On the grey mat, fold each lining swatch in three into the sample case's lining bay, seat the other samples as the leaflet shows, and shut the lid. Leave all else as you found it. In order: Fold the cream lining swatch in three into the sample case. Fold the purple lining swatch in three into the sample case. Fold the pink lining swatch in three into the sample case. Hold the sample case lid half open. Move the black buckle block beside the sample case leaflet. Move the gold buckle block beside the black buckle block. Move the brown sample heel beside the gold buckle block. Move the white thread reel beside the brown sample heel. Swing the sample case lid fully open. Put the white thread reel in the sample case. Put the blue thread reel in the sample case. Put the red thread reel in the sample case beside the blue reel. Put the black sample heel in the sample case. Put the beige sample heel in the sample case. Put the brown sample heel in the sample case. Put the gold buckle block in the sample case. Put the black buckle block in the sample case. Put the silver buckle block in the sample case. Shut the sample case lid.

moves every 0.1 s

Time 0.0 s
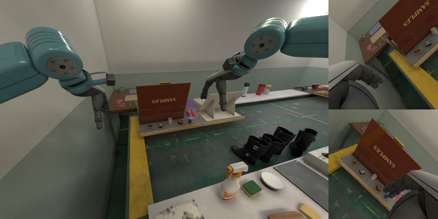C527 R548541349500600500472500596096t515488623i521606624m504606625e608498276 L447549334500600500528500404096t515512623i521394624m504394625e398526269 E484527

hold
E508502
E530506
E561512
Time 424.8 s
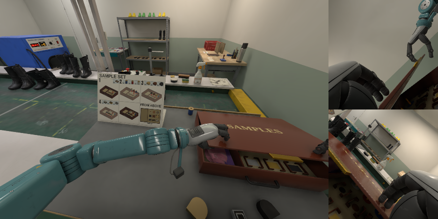C537 R623579291495593536488463592047t515516624i521579625m504578625e621534181 L549580311571568519434573482036t515479625i521427625m504427625e428581291 E500537

R500497498492501499500i500501500
R500498499
R500499499499501500500
Lt500498499
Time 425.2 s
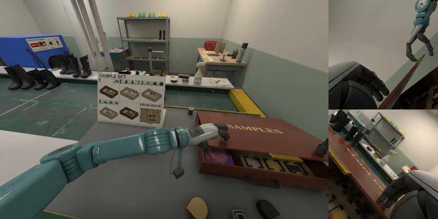C537 R623578291496595531489469594050t515514624i521579625m504579625e621529183 L549580311571568519434573482036t515479625i521427625m504427625e428581291 E500537

hold
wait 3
R501501499
hold
Lt499499500
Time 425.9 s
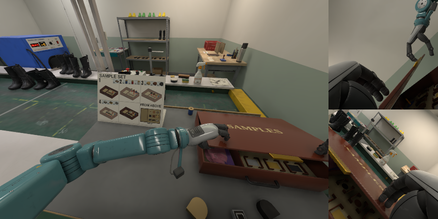C537 R624579290496595531489468594050t515514624i521580625m504580625e621529183 L549580311571568519434573482036t515478624i521427625m504427625e428581291 E500537

R500500500
Lt500499501
R500499500499500500500 Lt500499501
R500494500498500500500
R500489501497501500500
R500485502496502499500
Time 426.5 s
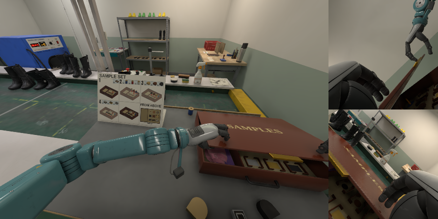C537 R624576290496596529490471595050t515514624i521580625m504580625e621527184 L549580311571568519434573482037t515480625i521427625m504427625e428581291 E500537

R501484502495503499500
R501484502495503500500
R502486502495503500500 Lt501497499
R502489502495503499500
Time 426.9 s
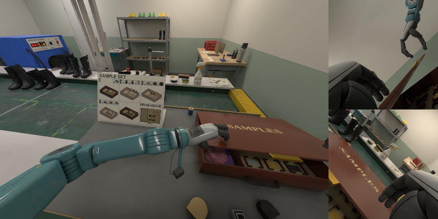C537 R624569291498598522494478597050t515514624i521580625m504580625e621521186 L549580311571568519434573482037t515479625i521427625m504427625e428581291 E500537

R503492503495505500500
R504496504495510501500
R506499506495514501500e495471514
R508500509496516501500
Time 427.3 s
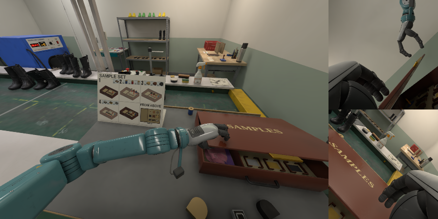C537 R626567292500599514507486599050t515514624i521580625m504580625e620512191 L549580311571568519434573482036t515478624i521427625m504427625e428581292 E500537

R511500513496517502500
R515500517496517502500 Lt500499500
R517501520496517502500
R519502522497517501500
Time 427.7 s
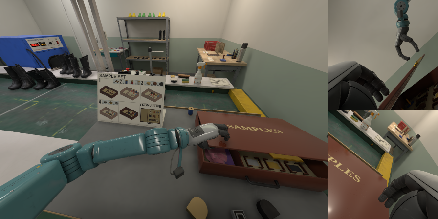C537 R632567299500600507532493595050t515514624i521580625m504580625e621502203 L549580311571568519434573482036t515478624i521427625m504427625e428581291 E500537

R521503523497517501500
R523503524496516502500
R524503526496516502500t501499500
R524504526497515501500
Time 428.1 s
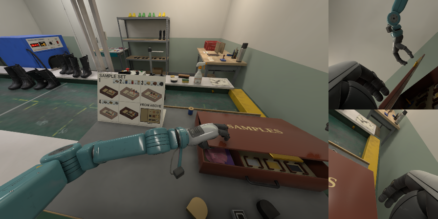C537 R641569309498600501554500584050t515514624i521580625m504580625e625502218 L549580311571568519434573482036t515478624i521427625m504427625e428581291 E500537

R523504526498513500500
R523504524498512500500
R522504523497511501500e503506533
R519504521498510501500
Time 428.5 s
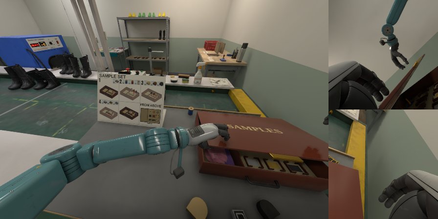C537 R651571320497600497569504572051t515514624i521580625m504580625e628506232 L549580311570568519434573482036t515478624i521427625m504427625e428581291 E500537

R515504517498508500500 Lt500499501
R508502509
hold
R500499500501500500500
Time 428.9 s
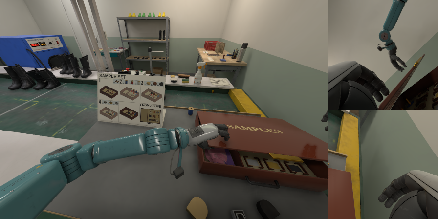C537 R655572325496600495574506567051t515514624i521580625m504580625e627507239 L549580311571568519434573482037t515480625i521427625m504427625e428581291 E500537

hold
Lt500498499
L501499499500501500500t500497499 B500500502
L503499499 B500499504
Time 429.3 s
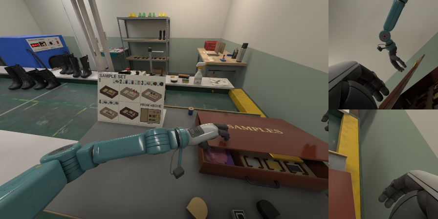C537 R655572325496600496574506567051t515514624i521580625m504580625e627507239 L549580310571568519434573483037t515479625i521427625m504427625e428581292 E500537

L503500498500501500500 B500498506
L504500497500502501500 B500498508
L506500496500503501500 B500498511
L506499496500503500500 B500497513
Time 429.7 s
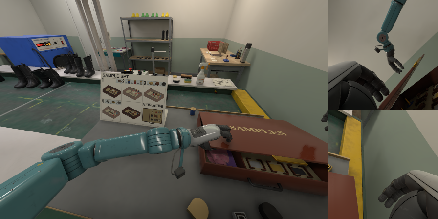C537 R655572325496600496574506567051t515514624i521580625m504580625e627507239 L550580309571568517433573484036t515479624i521427625m504427625e429579293 E500537

L507499495500503500500 B500496514
L508500495500503500500 B500496516
L508500494500503500500 B500496518
L509499493500504501500 B500495519
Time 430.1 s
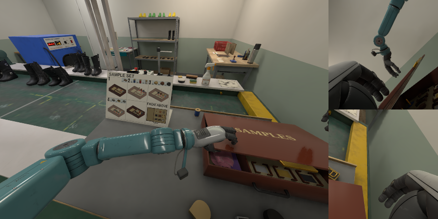C537 R655572325496600496574506567051t515514624i521580625m504580625e627507239 L554580307572568514433573488036t515479624i521427625m504427625e432578294 E500537

L509499492500505501500 B500495520
L510500492500505500500 B500495522
L510500491500504500500 B500495522
L509500491500504500500 B500494523
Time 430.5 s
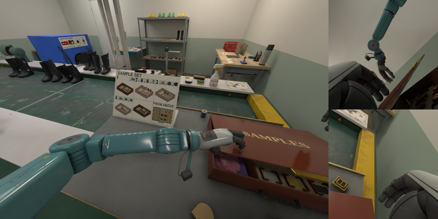C537 R655572325496600496574506567051t515514624i521580625m504580625e627507239 L558580303573568509432573492036t515479624i521427625m504427625e435574296 E500537

L510500491500505500500 B500494523
L510499491500505501500t501498500 B500495523
L509499491500505501500 B500495522
R500500500 L508500491500505500500 B500495522
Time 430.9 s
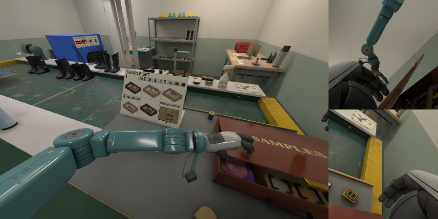C537 R655572325496600496574506567051t515514624i521580625m504580625e627507239 L562580299573568503432573497036t515478624i521427625m504427625e439570298 E500537

L509500490500504500500 B500494522
L508499491500504500500 B500495521
L507499491500504500500 B501495519
L506500492500504501500 B501496518
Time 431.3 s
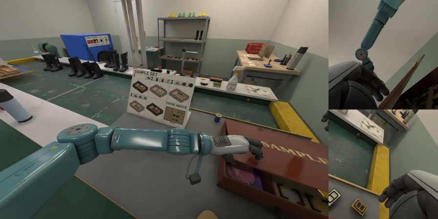C537 R655572325496600496574506567051t515514624i521580625m504580625e627507239 L565580295573568499432573502036t515478624i521427625m504427625e442567299 E500537

L506500493499503501500 B500496517
L505500494500503500500 B500496515
L505499494500503500500t499499500 B500497513
L504500495500502501500 B500498511
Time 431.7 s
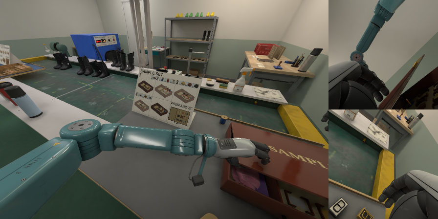C537 R655572325496600496574506567051t515514624i521580625m504580625e627507239 L567580292573568495432573505036t516478624i521427625m504427625e444563300 E500537

L503499496500502500500 B500498509
L502499497 B500498507
L502500498 B500499504
hold
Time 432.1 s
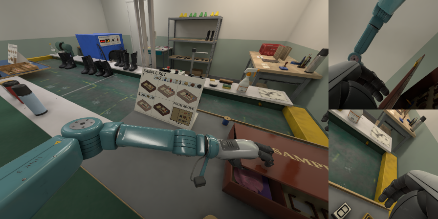C537 R655572325496600496574506567051t515514624i521580625m504580625e627507239 L568580291573568494432573506036t515478625i521427625m504427625e445562300 E500537

hold
Lt500499499
hold
hold
hold
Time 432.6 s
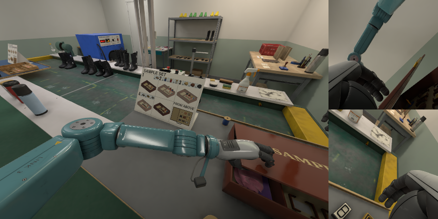C537 R655572325496600496574506567051t515514624i521580625m504580625e627507239 L568580290573568494432573506036t515478624i521427625m504427625e446562300 E500537

R501505506499501499500t500499500i500501500m500501500
R502510511499503498500t500498500i500502500m500502500
R502515515498504498500 Lt500500501
R502518516498504498500t500498500i500502500m500502500
